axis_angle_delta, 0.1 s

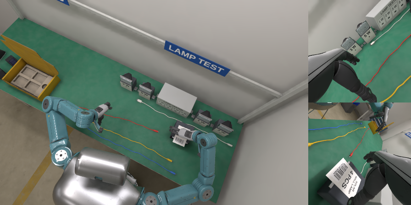R 570 -257 117, 24 2 -97, -8 100 0, 96, tips 15 -33 110, 21 126 111, 4 126 112. L 448 201 147, -3 0 -100, -100 0 3, 96, tips 15 12 123, 21 -106 124, 4 -106 125. Base. Camera 238 -148 1289, 34 11 -93, 45 -89 6

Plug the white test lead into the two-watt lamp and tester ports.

right position: 0.0 -0.1 -1.6; rotation: -0.02 0.04 -1.00 0.5; thumb: 0.0 0.0 0.0; index: 0.0 0.0 0.0; middle: 0.0 0.0 0.0
left position: 0.0 0.0 0.0
base: 0.0 0.0 0.0
